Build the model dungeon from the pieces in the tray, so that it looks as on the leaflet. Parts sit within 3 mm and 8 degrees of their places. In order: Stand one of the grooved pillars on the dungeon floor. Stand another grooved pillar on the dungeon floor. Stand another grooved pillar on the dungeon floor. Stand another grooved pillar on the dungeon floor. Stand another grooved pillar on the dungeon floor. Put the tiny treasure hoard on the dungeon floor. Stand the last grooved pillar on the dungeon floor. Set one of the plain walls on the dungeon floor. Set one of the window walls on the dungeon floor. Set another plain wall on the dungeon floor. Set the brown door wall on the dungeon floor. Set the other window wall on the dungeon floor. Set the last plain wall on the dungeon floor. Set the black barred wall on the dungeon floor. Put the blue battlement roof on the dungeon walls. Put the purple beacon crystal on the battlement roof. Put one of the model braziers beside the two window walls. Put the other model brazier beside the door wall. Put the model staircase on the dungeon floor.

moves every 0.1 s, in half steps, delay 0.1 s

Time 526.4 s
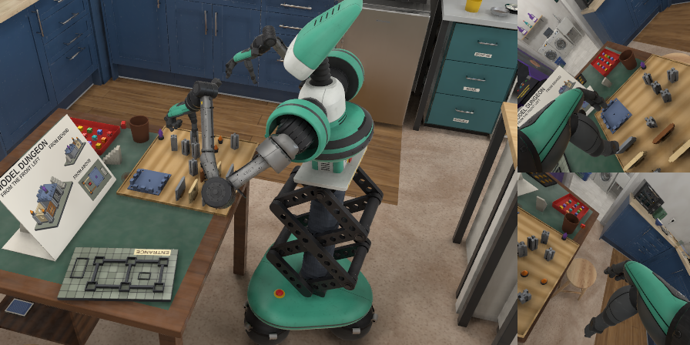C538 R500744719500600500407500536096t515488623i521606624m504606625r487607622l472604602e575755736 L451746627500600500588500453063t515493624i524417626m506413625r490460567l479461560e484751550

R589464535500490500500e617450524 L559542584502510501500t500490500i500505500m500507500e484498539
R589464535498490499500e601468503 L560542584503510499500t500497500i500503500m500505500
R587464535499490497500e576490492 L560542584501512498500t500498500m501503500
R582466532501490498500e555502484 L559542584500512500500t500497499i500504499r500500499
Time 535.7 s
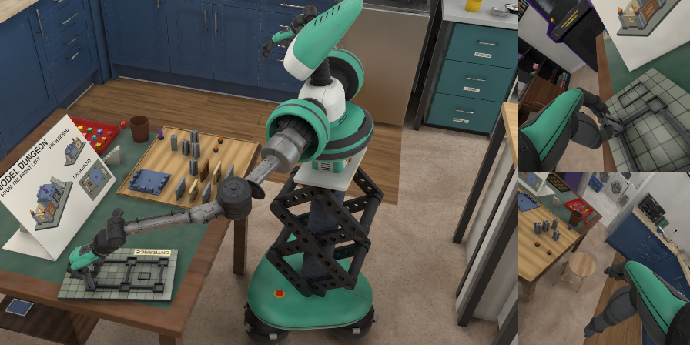C538 R535729732500600500402500522096t515488623i521606624m504606625r487607622l472604602e610746738 L392790500497600499600503499019t515470624i523436625m506436625r490457556l478458551e497730519

hold
Lt500491497i500505498m500505498
Lt500498500i500501500m500501500
L500498500t500501500i500499500m500499500
Lt500501500i500498500m500498500
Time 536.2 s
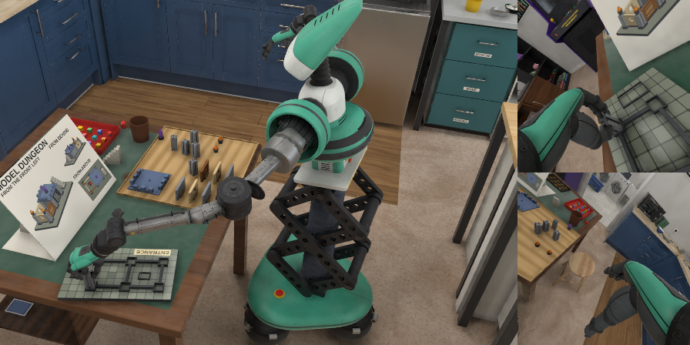C538 R535729732500600500402500522096t515488623i521606624m504606625r487607622l472604602e610746738 L392790500497600499600503499020t515471624i524436625m506436625r490457556l478458551e497730520

Lt500501500i500498500m500498500
Lt500502500i500497500m500497500
Lt500505500i500495500m500495500r500501502l500501501
Lr501503503l501502505
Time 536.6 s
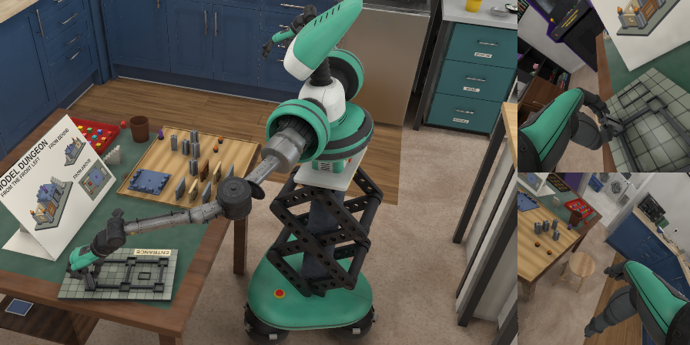C538 R535729732500600500402500522096t515488623i521606624m504606625r487607622l472604602e610746738 L392790500497600499600503499025t515473624i523433625m506433625r490457556l478458551e497730520

Li500497500m500497500r500502506l500501503
Lr500501504l501501505
L500494500l501501504
L501476503r500500502
